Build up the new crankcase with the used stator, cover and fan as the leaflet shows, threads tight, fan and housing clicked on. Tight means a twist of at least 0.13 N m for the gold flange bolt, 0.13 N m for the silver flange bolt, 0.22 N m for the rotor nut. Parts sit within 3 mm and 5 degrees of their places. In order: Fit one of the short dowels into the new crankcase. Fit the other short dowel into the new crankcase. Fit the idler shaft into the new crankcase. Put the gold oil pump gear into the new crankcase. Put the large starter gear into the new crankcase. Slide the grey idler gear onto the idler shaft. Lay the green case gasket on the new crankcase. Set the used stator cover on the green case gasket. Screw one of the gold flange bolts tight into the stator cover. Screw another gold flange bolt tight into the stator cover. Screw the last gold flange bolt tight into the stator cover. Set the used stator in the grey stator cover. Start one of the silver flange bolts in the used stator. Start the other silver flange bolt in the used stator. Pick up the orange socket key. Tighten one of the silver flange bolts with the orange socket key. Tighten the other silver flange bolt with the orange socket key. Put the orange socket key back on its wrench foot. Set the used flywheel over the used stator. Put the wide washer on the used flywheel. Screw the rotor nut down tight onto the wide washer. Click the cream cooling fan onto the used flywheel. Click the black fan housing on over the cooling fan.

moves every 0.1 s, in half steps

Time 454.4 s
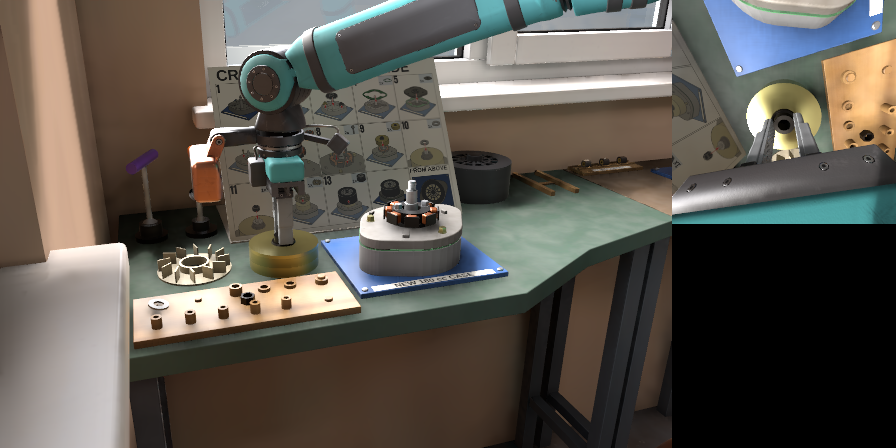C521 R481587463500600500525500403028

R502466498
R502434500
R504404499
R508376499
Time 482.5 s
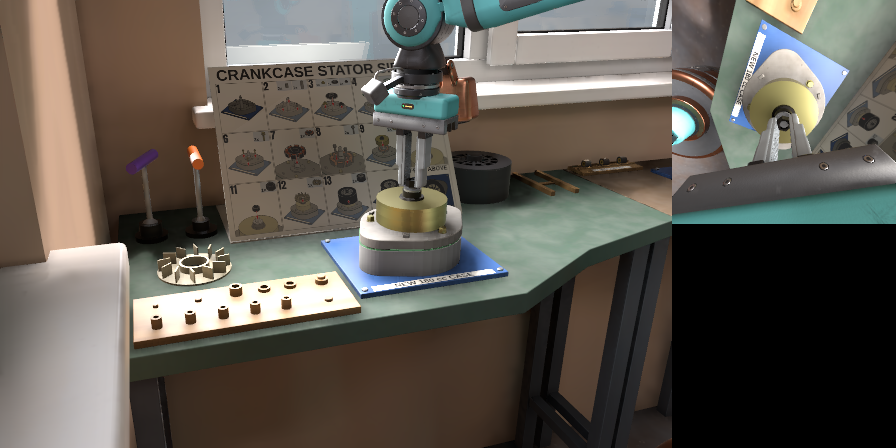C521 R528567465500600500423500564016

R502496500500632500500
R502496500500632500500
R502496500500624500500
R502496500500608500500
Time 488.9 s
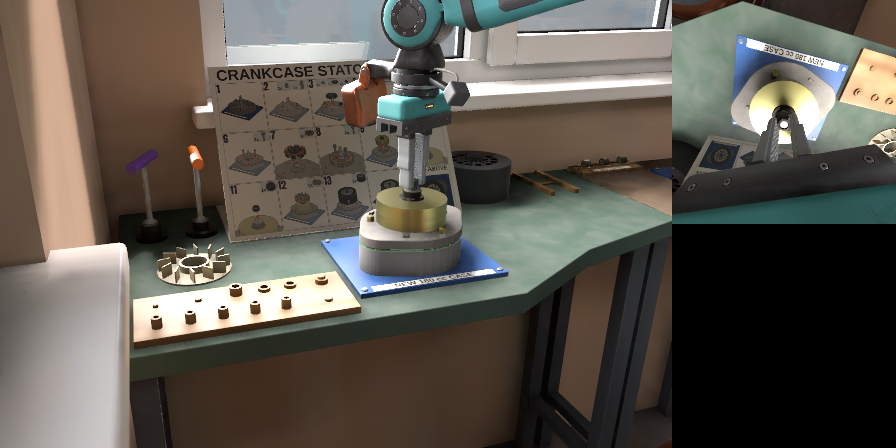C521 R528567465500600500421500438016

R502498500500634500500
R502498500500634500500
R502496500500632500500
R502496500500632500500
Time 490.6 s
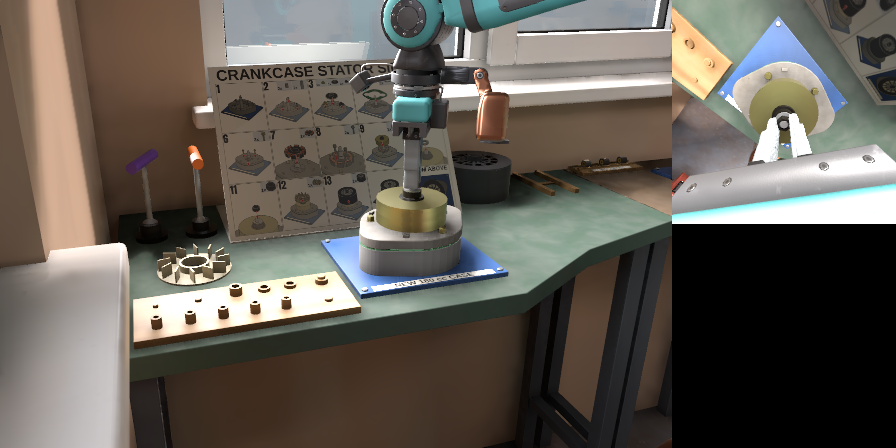C521 R528567465500600500525500597016

hold
hold
hold
R502498498500484500500
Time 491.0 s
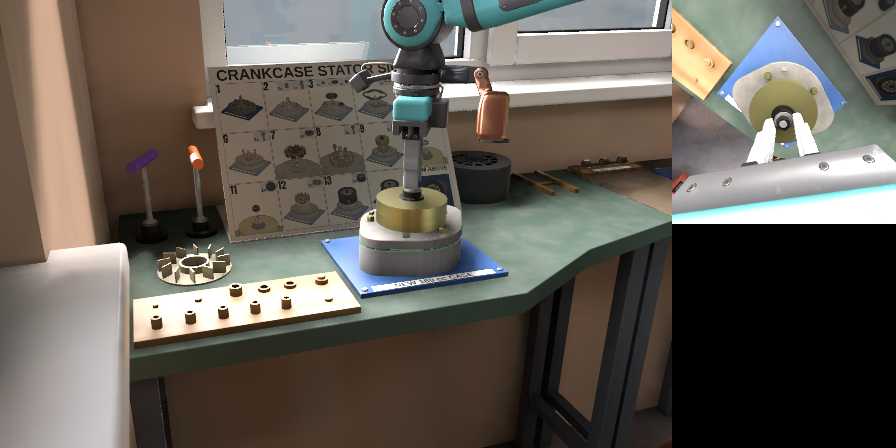C521 R528567466500600500525500597026

R502498498500458500500
R502498498500424500500
R502498500500396500500
R502498500500376500500
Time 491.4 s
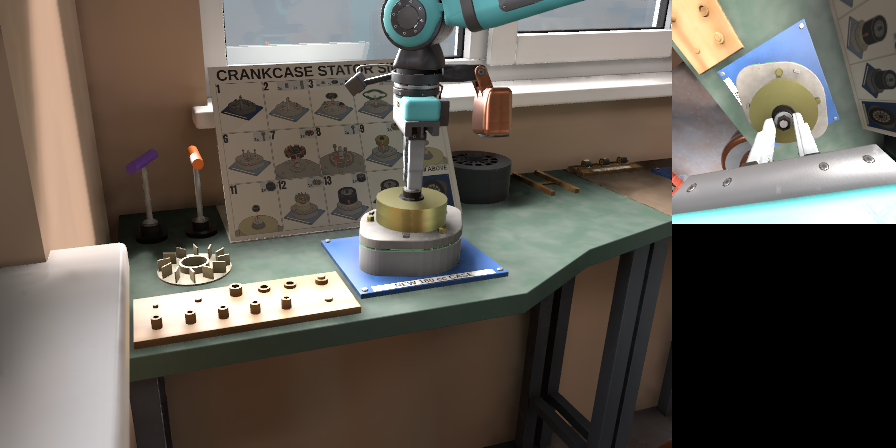C521 R528567466500600500486500599026

R502498500500368500500
R502498498500366500500
R502496498500366500500
R502496498500366500500
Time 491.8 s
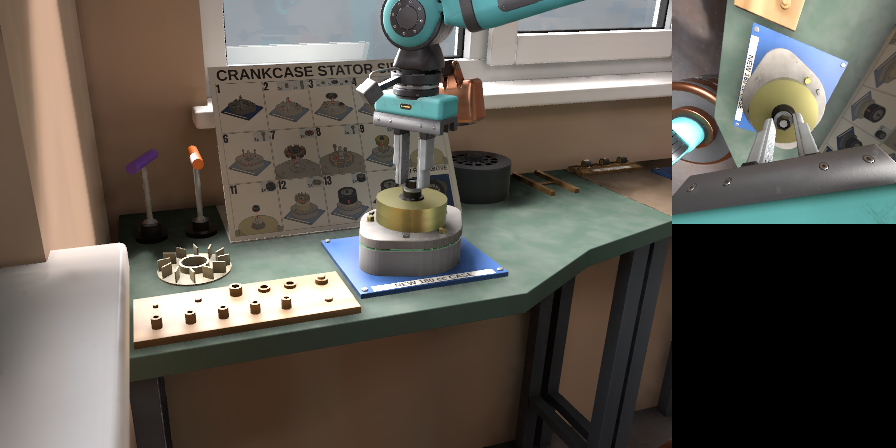C521 R528567466500600500417500556026

R502496498502366500500
R502498498500368502500
R502498498500368502500
R502498500500366500500
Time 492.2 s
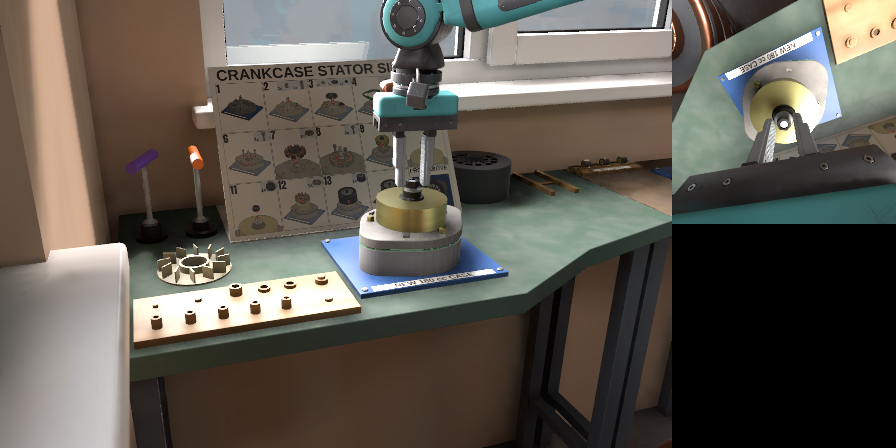C521 R528567465500600500403500477026

R502498500500366500500
R502498500500366500500
R502498500500366502500
R502496498500366502500
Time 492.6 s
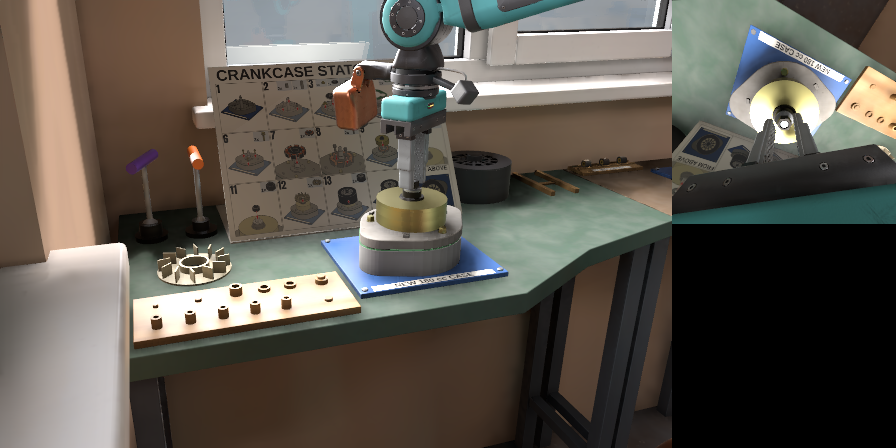C521 R528567466500600500452500412026

R502496498500368500500
R502498498500368500500
R502498500500366500500
R502498500500366500500
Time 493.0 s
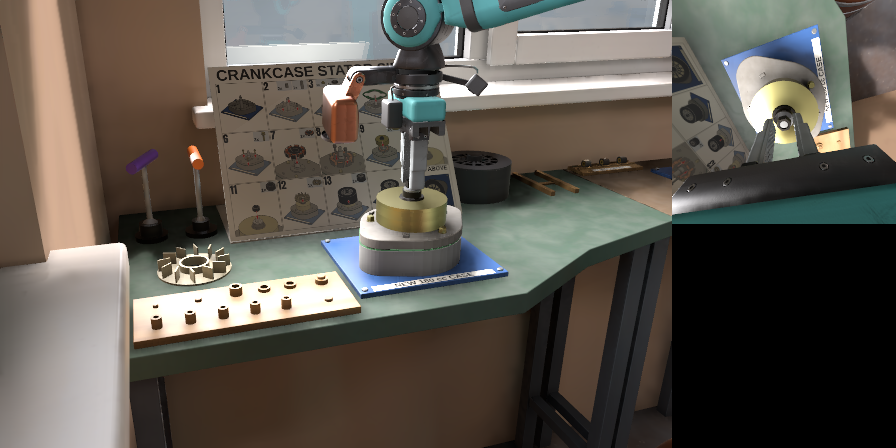C521 R528567465500600500532500405026

R502498500500366500500
R502498498500366500500
R502498498500366500500
R502496498500376498500
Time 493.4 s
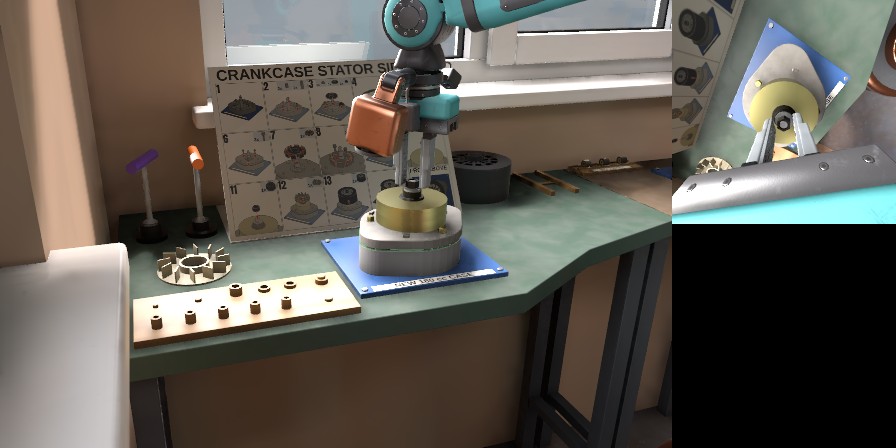C521 R528567465500600501592501461026

R502498500500394498500
R500498500500416498500
R502500500500436500500
R502500498500458500500
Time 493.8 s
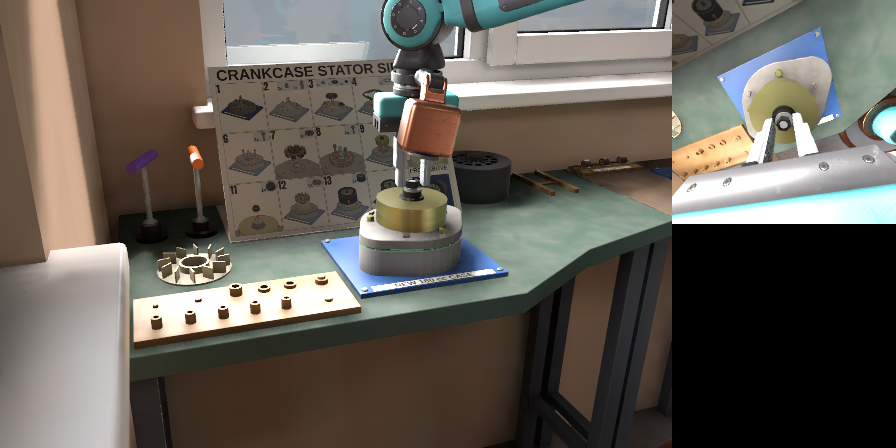C521 R528567466500600500598500518026

R502498498500478500500
hold
hold
R502498500500502500474
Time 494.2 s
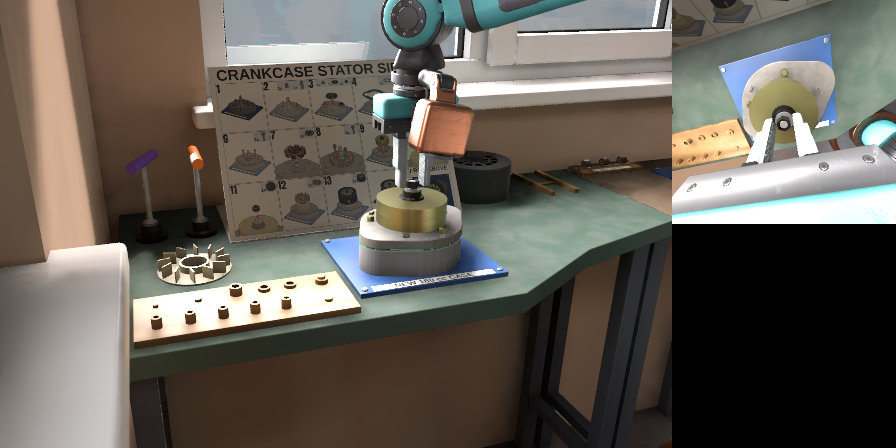C521 R528567465500600500596500527026

hold
hold
R502498500500500500500
R502498500500518500500
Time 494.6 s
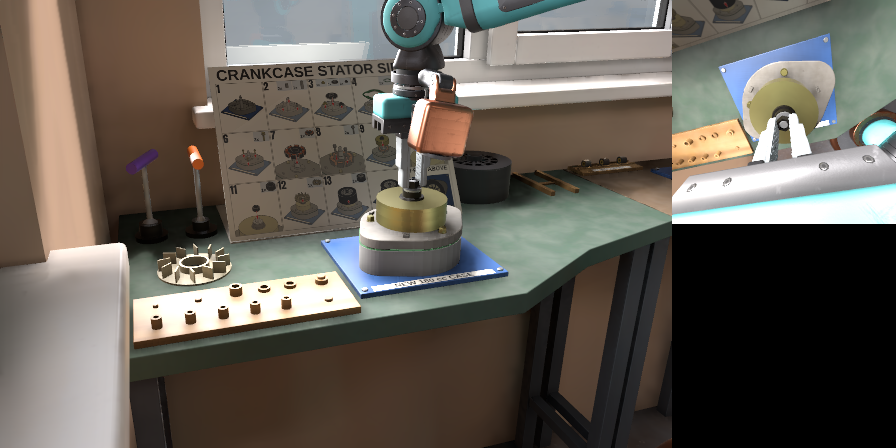C521 R528567465500600500596500526016

R502498500500554500500
R502498500500590500500
R502498500500616500500
R502498500500628500500
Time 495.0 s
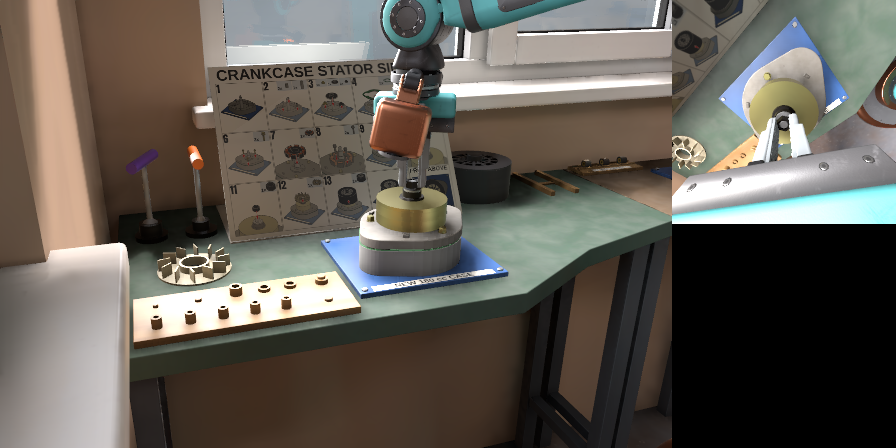C521 R528567465500600500596500471016

R502498500500632500500
R502498500500632500500
R502498500500632502500
R502498500500634500500
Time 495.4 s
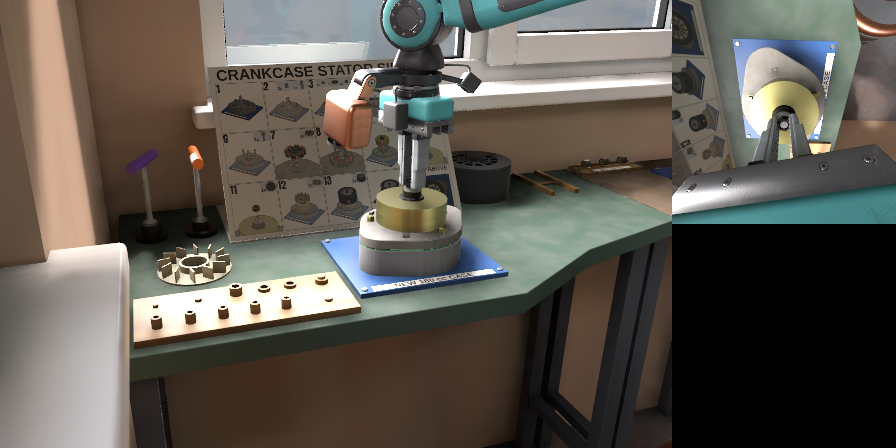C521 R528567465500600500543500410016

R502498500500634500500
R502498500502634500500
R502498500502634500500
R502498500502634500500
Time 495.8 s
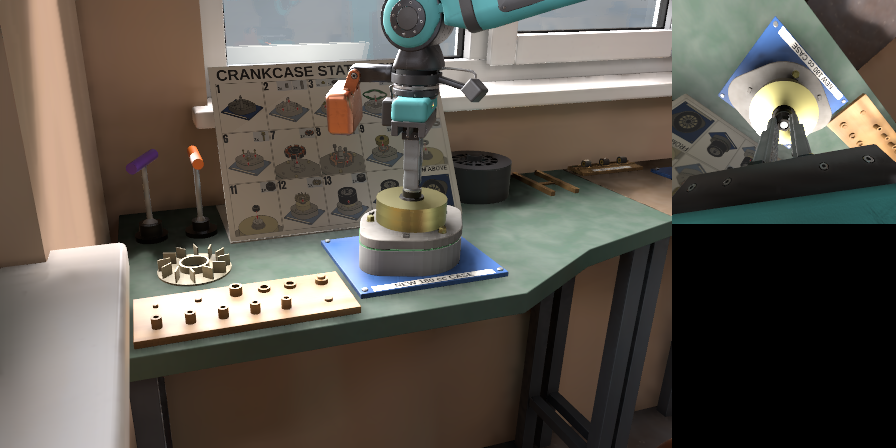C521 R528567465500600500462500408016

R502498500502634500500
R502498500502632500500
R502496500502632500500
R502496500500634500500
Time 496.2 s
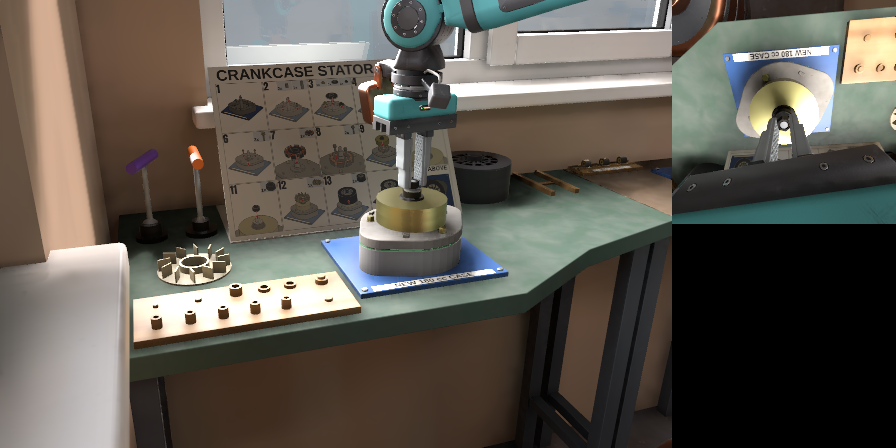C521 R528567465500600500406500466016

R502496500500634500500
R502496500500634500500
R502496500500634500500
R502496500500634500500
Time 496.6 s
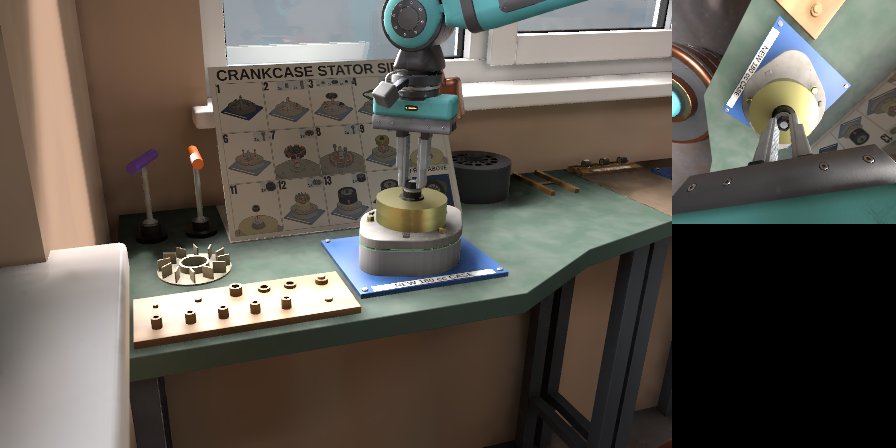C521 R528567465500600500412500547016

R502496500500632500500
R502496500500632500500
R502496500500634500500
R502496500500628500500
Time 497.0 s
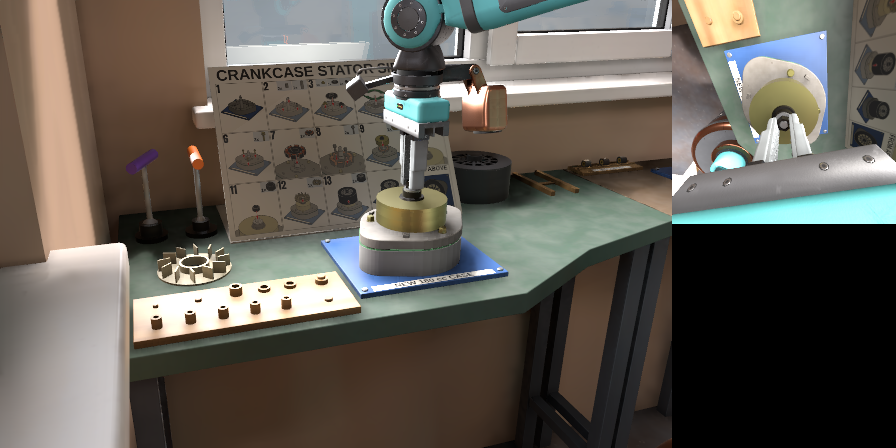C521 R528567465500600500475500597016

R502496500500618500500
R502496500500590500500
R502496500500552500500
hold
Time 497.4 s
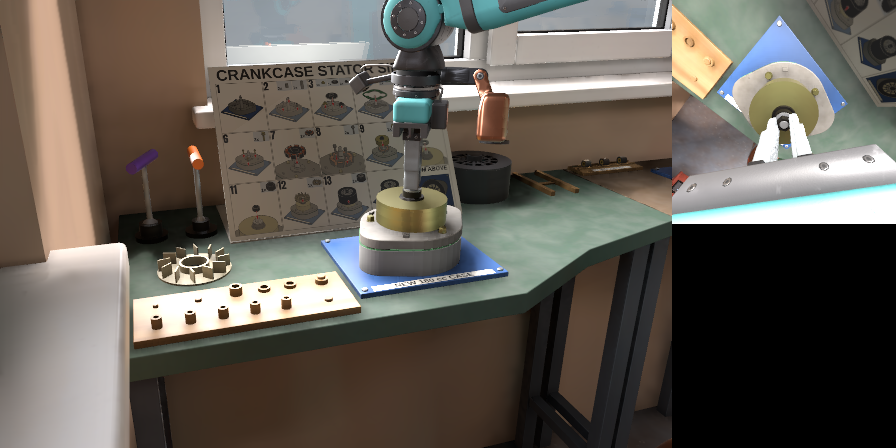C521 R528567465500600500525500597016

hold
hold
R502496500500500500510
hold
hold
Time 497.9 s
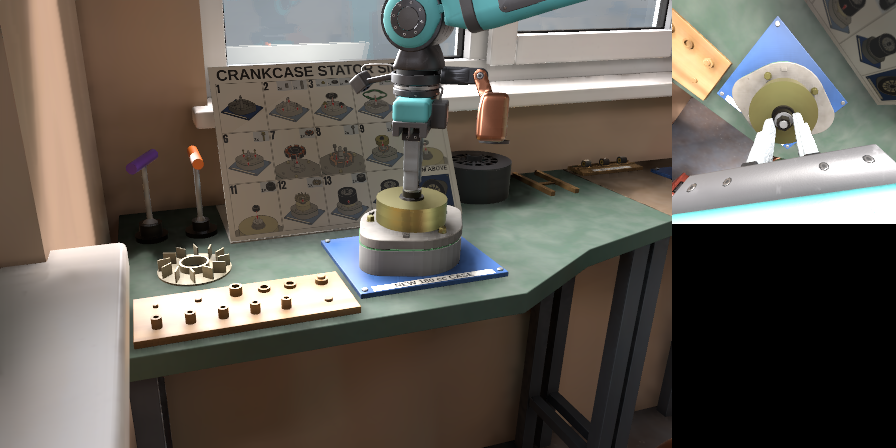C521 R528567466500600500525500597026

hold
R502498498500494500500
R502498498500472500500
R502498498500442500500
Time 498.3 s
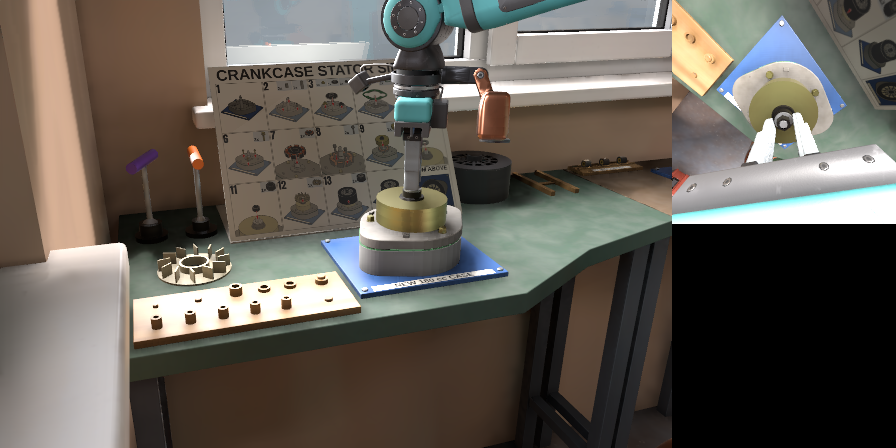C521 R528567465500600500516500599026

R502498500500408500500
R502498500500384500500
R502498500500372500500
R502496498500366500500
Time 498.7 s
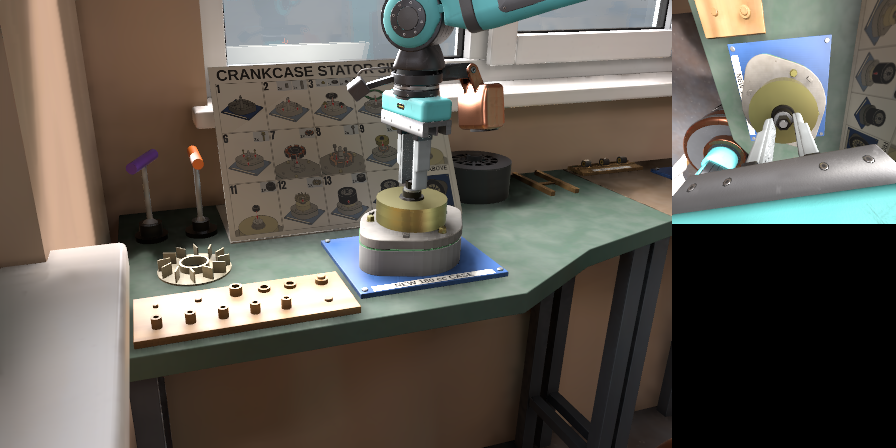C521 R528567466500600500448500585026

R502496498500366500500
R502496498500366500500
R502498498500366500500
R502498498500366502500
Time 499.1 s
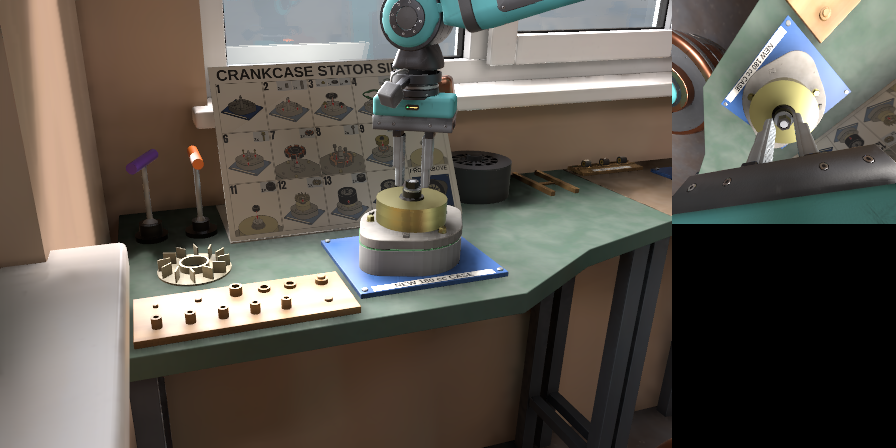C521 R528567465501600500402501518026

R502498498500366502500
R502498500500368502500
R502498500502368500500
R502498500500366500500
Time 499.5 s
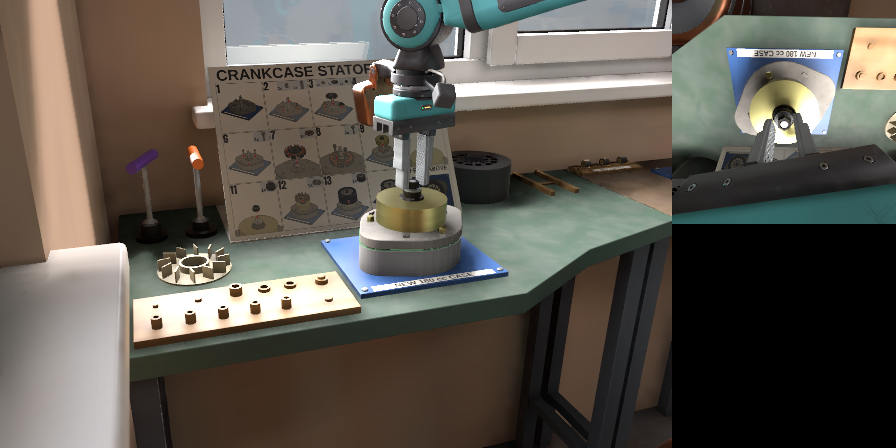C521 R528567466500600500420500440026

R502496498500366500500
R502496498500366500500
R502498498500366502500
R502498500500366500500
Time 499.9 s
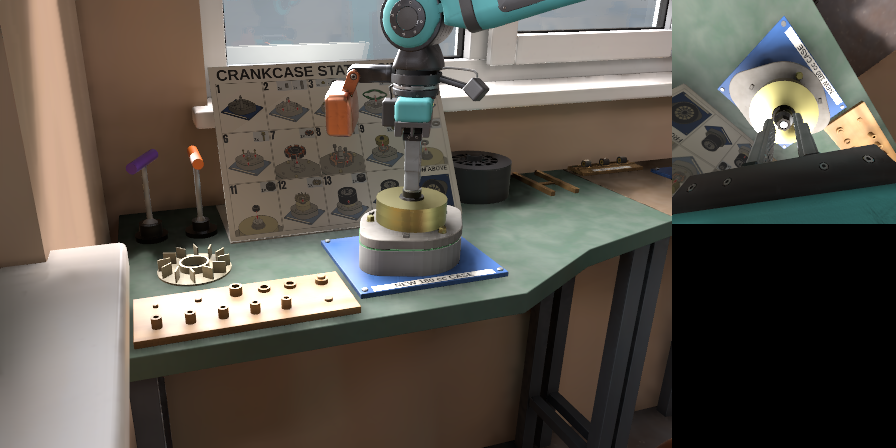C521 R528567465500600500492500400026

R502498500500368500500
R502498500500368500500
R502498500498366500500
R502498500498366500500
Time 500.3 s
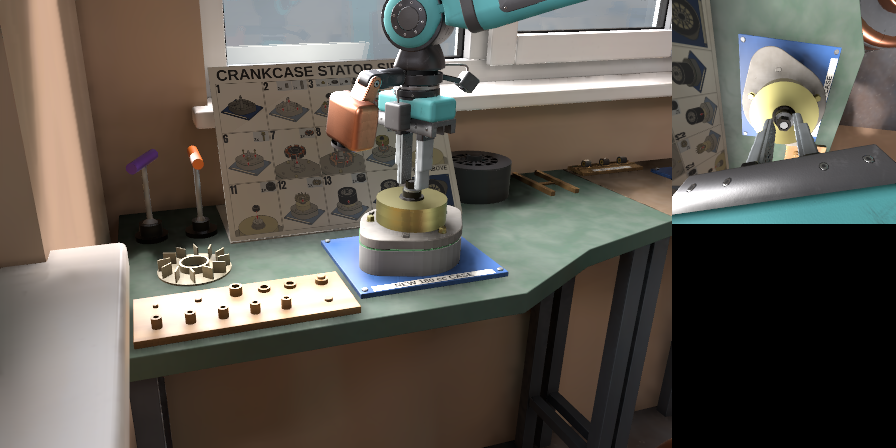C521 R528567466500600500568500427026

R502498500500366500500
R502498498500370500500
R502496498500384500500
R500498498500404500500
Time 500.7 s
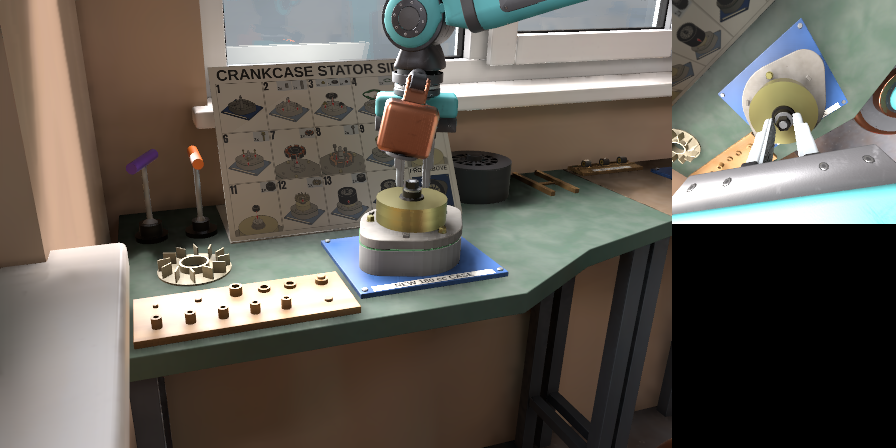C521 R528567465500600500600500495026

R500498498500428500500
R502500498500446500500
R502498500500468498500
R502498500
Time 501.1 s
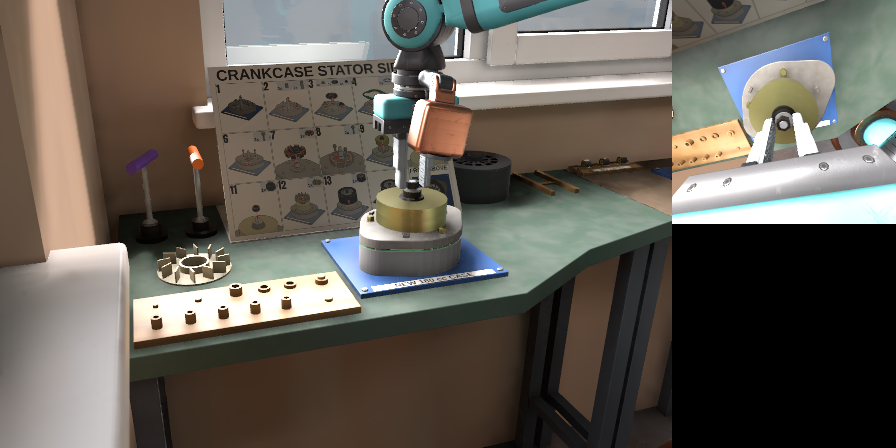C521 R528567466500600500596500527026

hold
R502498498500500500474
hold
hold
hold
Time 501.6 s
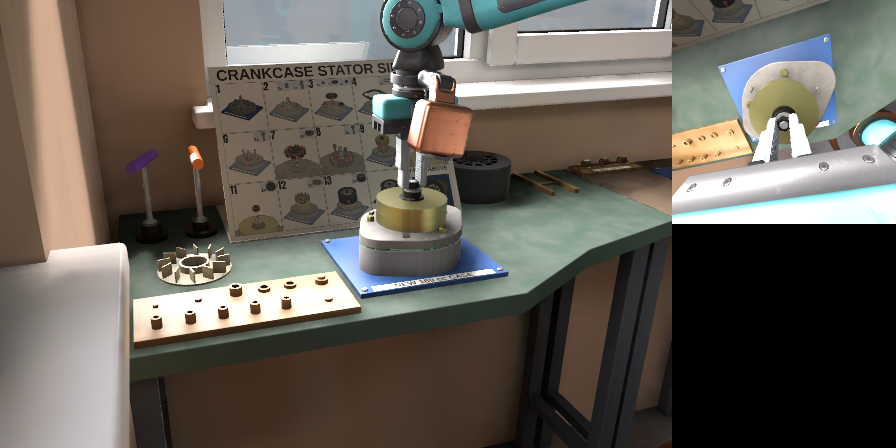C521 R528567466500600500596500527016

R502498498500506500500
R502498498500530500500
R502498498500560500500
R502498500500594500500
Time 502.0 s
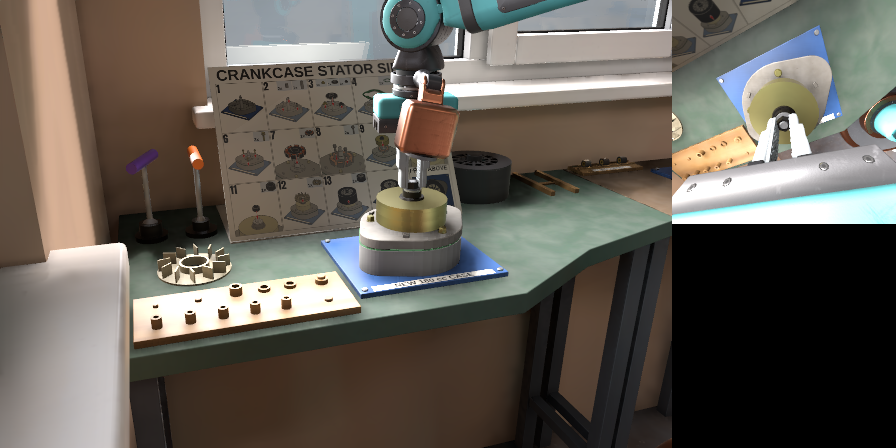C521 R528567466500600500600500504016

R502498500500616500500
R502498500500628500500
R502498498502632500500
R502498498502634500500
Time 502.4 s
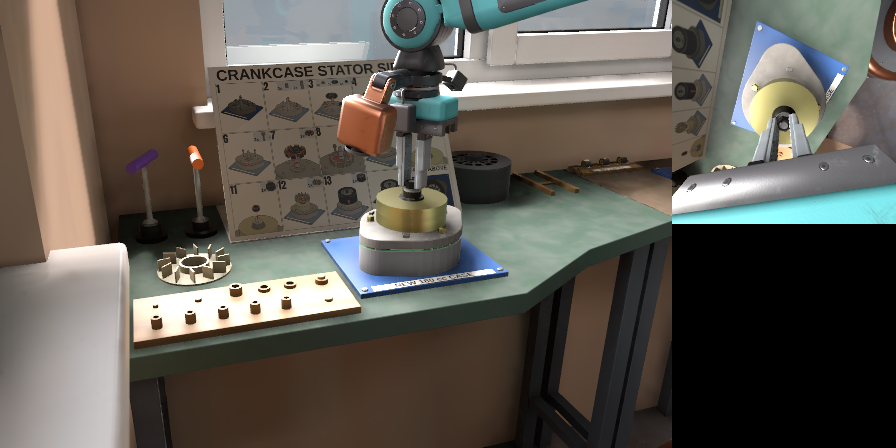C521 R528567465500600500573500432016

R502498498502634500500
R502498500500634500500
R502498500500634500500
R502496500500634500500
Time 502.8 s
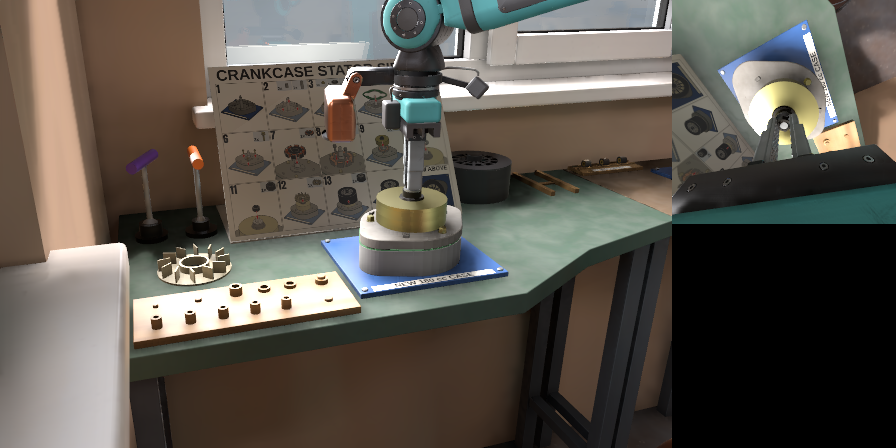C521 R528568465500600500498500400016

R502496500502634500500
R502496500502634500500
R502496500502634500500
R502496500502632500500
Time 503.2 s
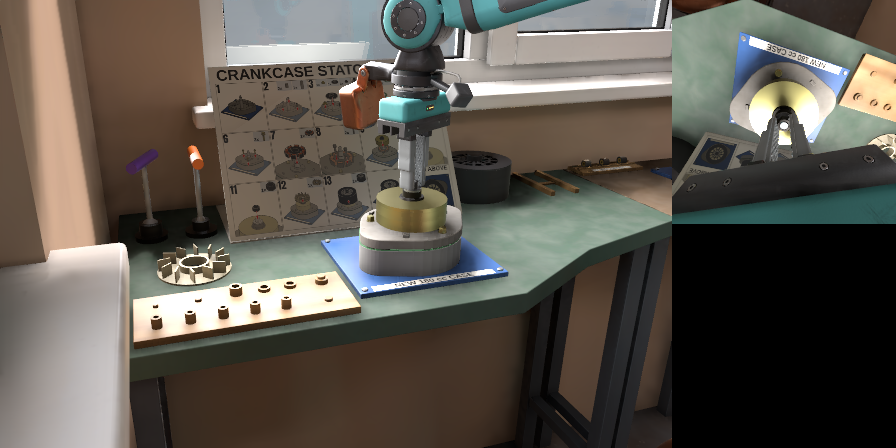C521 R528568465500600500425500434016

R502496500502632500500
R502496500502632500500
R502496500502634500500
R502496500500634500500
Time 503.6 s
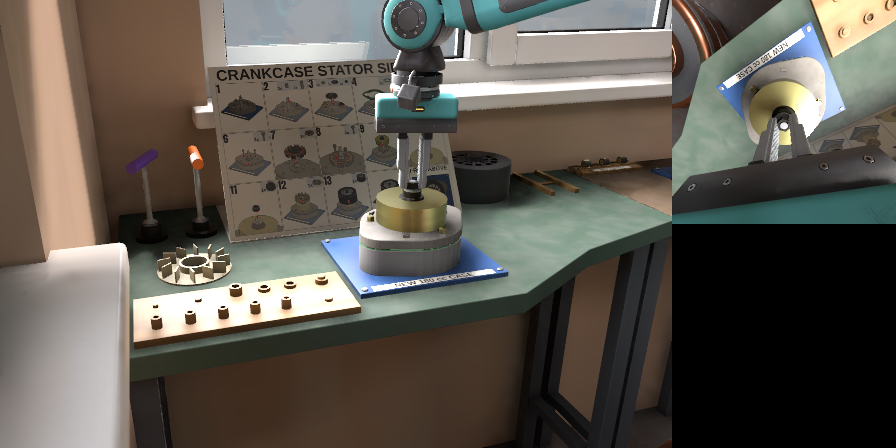C521 R528568465500600500401500511016

R502496500500634500500
R502496500500634500500
R502496500500634500500
R502496500500634500500
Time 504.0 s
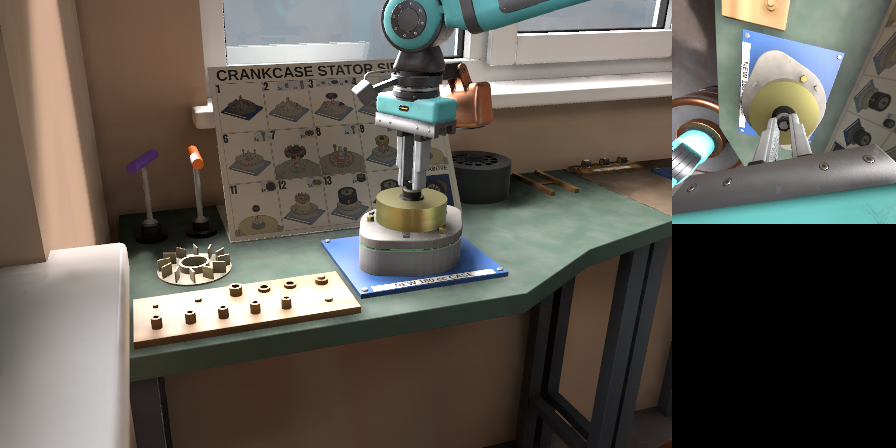C521 R528568465500600500442500581016

R504496499500630500500
R504496499500616500500
R504496499500598498500
R502496500498564498500
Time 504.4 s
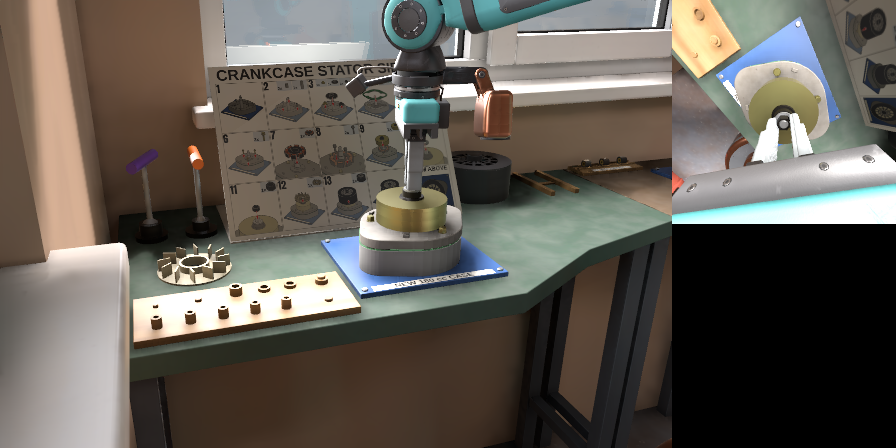C521 R528568465500600500505500600018

R500496500500532500500
hold
hold
hold
R502496500500502500510
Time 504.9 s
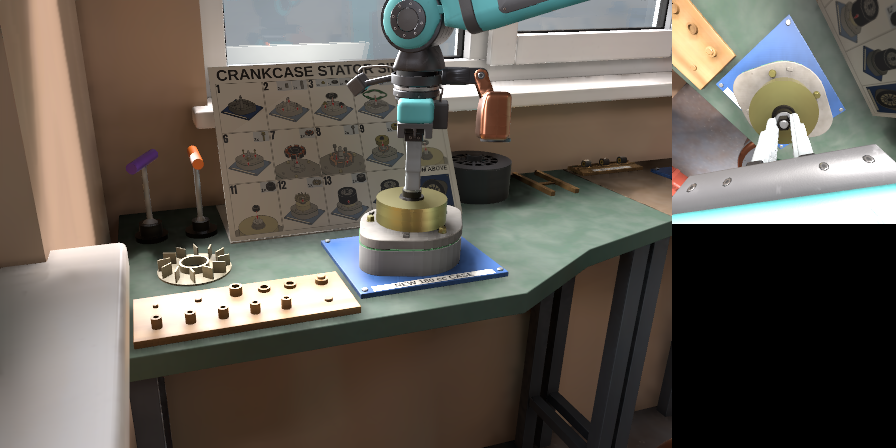C521 R528568465500600500513500599018

R502496500500502500508
hold
hold
R502490498
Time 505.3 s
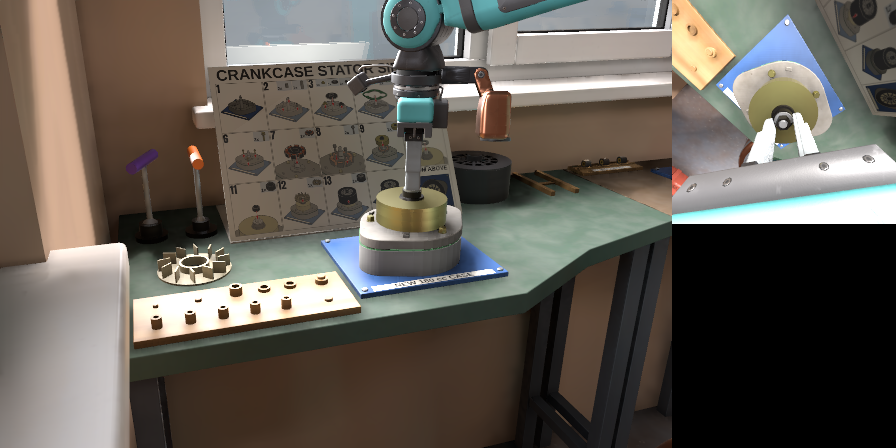C521 R528567466500600500514500599026

R502478498
R493468497
R479466497500498500500
R450478494500494500500
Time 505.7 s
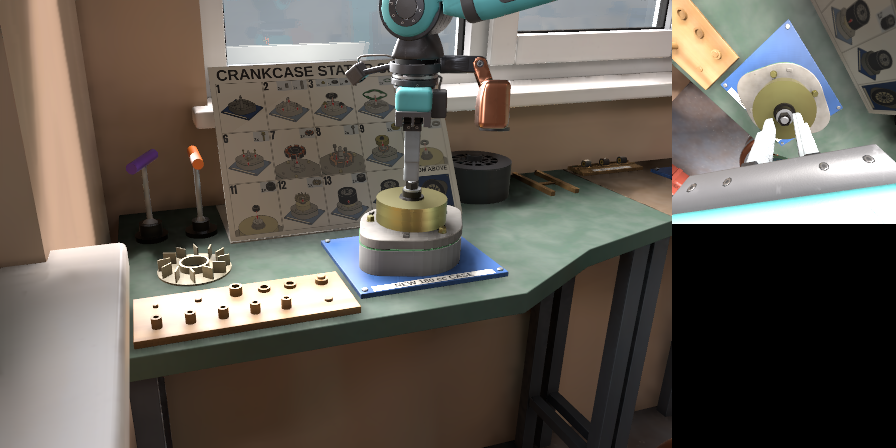C521 R527563465500600500513500599026

R418496491500488500500
R389512487500486500540
R372524486500484502540
R368532487500484502540
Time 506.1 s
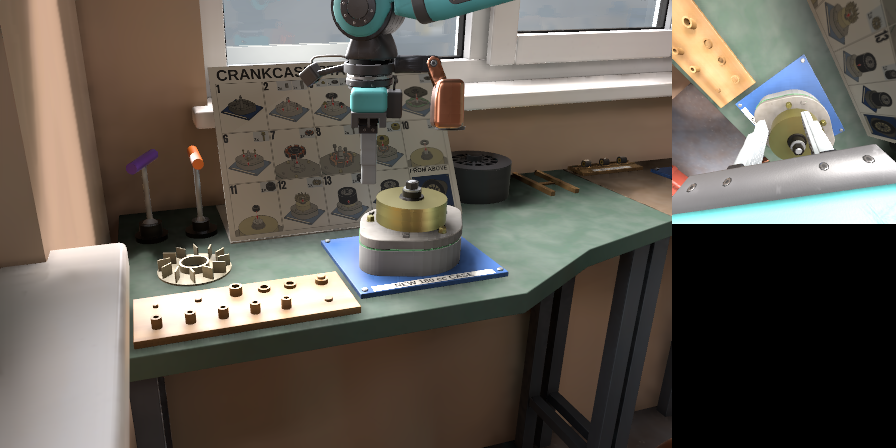C521 R509564464501600500506500600058

R366534485500484502540
R366536485500484502534
R366536485500484502500
R368538485500482502500
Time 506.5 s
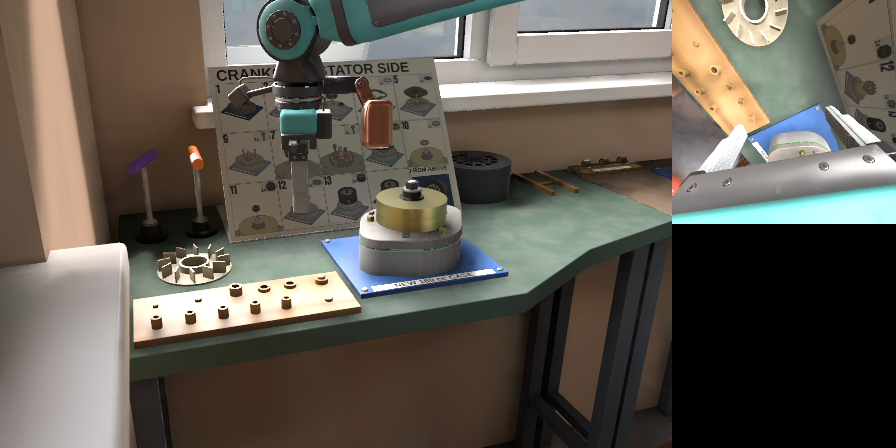C521 R485571461500600500495500600110

R366538485500482500500
R368538487500484500500
R368542487500484502500
R385542488500486502500
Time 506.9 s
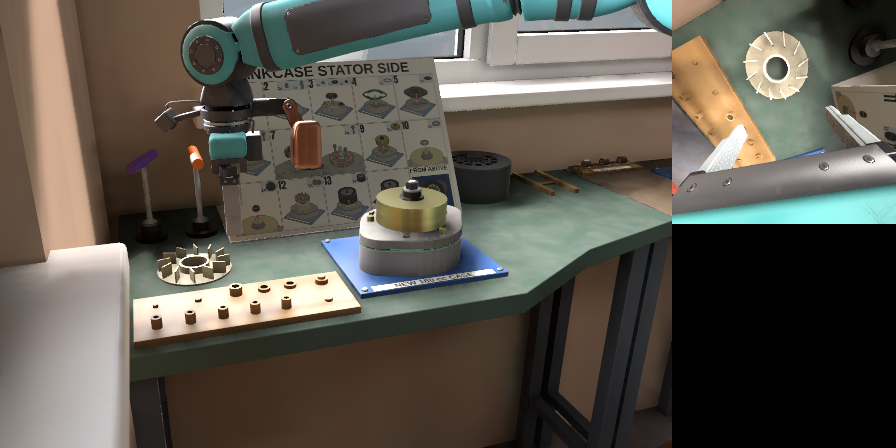C521 R461578459501600500485500599110

R411544490500488502500
R444534493500492502500
R473518496
hold
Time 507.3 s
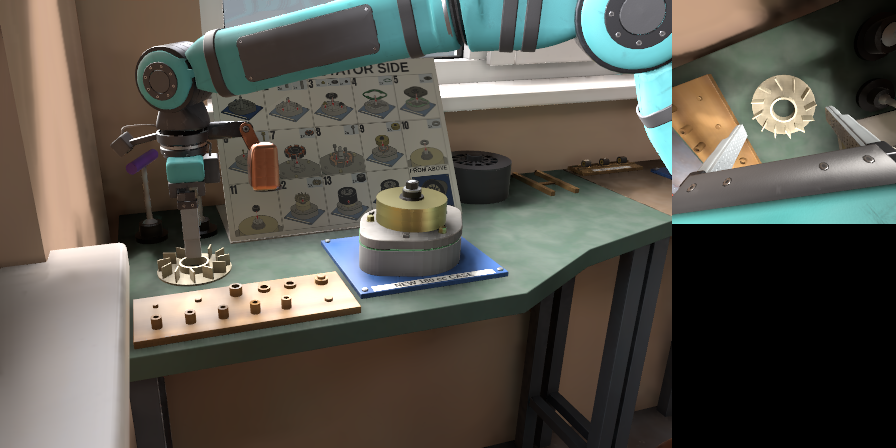C521 R448585458501600500479500598110

hold
hold
R502522500
R502542500
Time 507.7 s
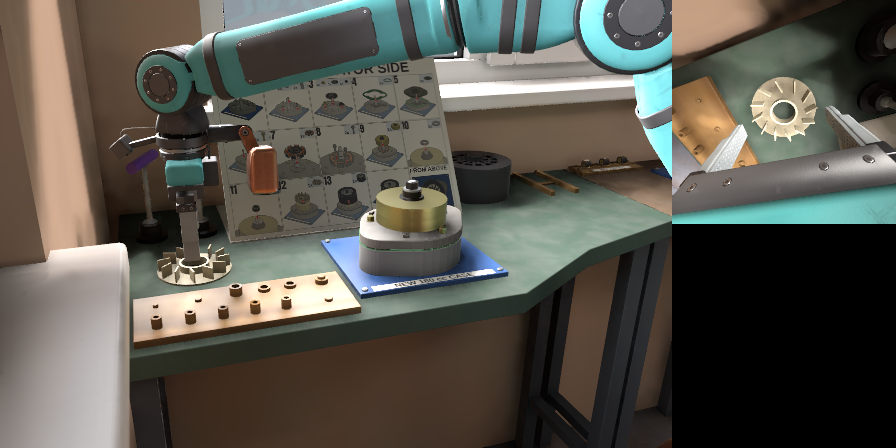C521 R448587458500600500479500598110

R502554500
R502546498
R502528498
hold
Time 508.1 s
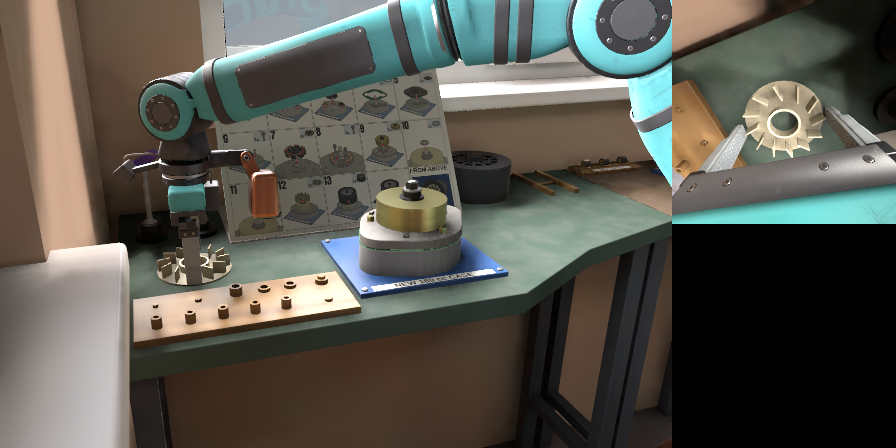C521 R448596458500600500479500598110

hold
hold
R502496500500500500460
R500496500500500500460
R500496500500500500460
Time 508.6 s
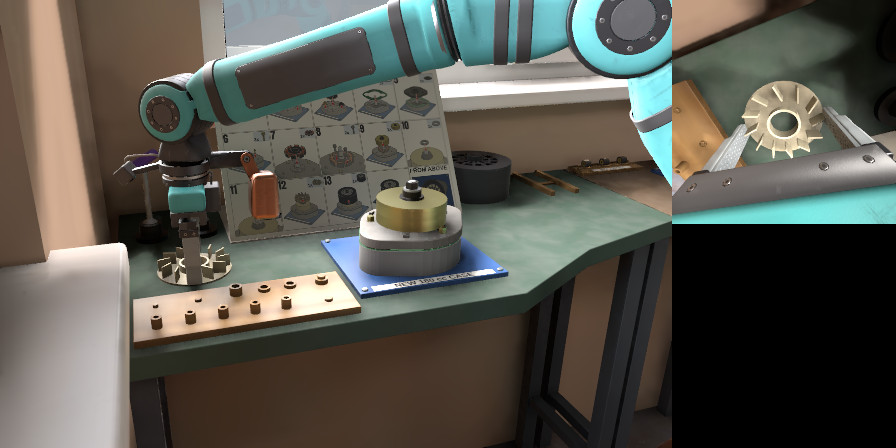C521 R448596458500600500479500598103

R502498500500500500490
R502498500500500500490
R502498500500500500490
hold
R502496498
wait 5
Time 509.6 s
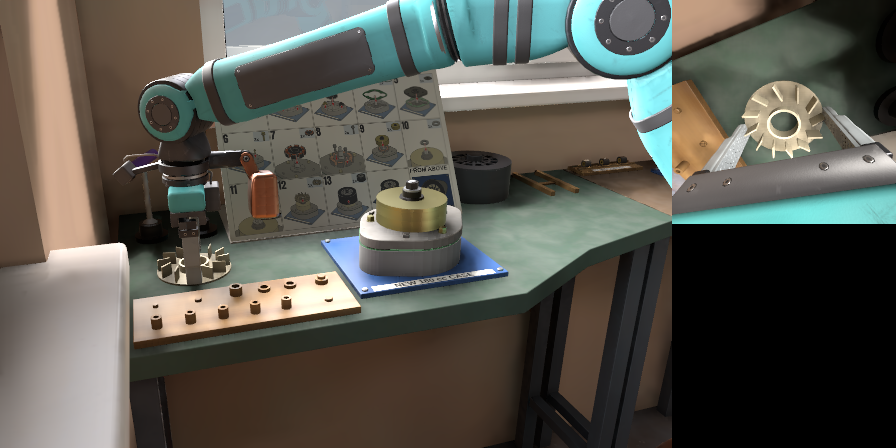C521 R448596458500600500479500598103

R502484500
R506466501
R523442504500498500500
R546422509500496500500
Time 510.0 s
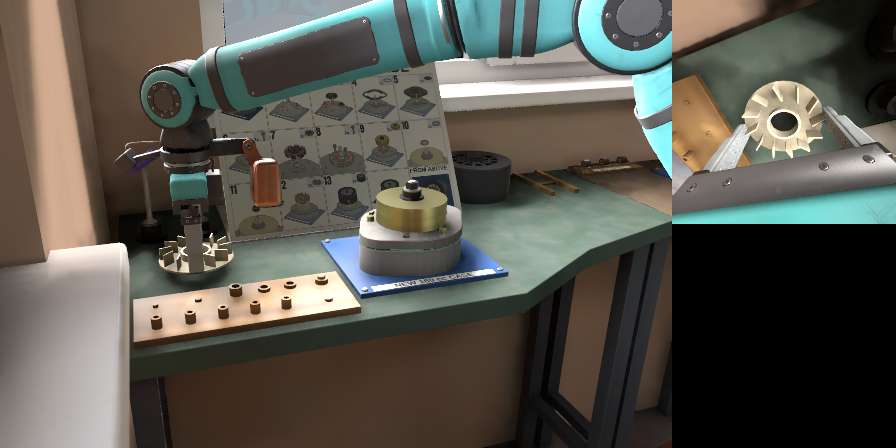C521 R450589458500600500478500598103

R571406515500494500500
R590400520500494500500
R603400524500494500500
R611406525500494500500
